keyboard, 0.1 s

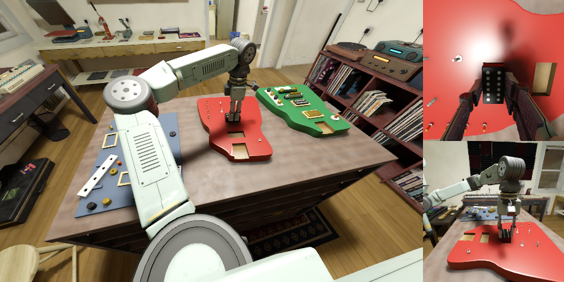R 97 390 516, 0 100 0, 7 0 -100, 36. Base. Head -14 48. Camera 466, 0 74 67, 100 0 0

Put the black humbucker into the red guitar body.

> f4 x36
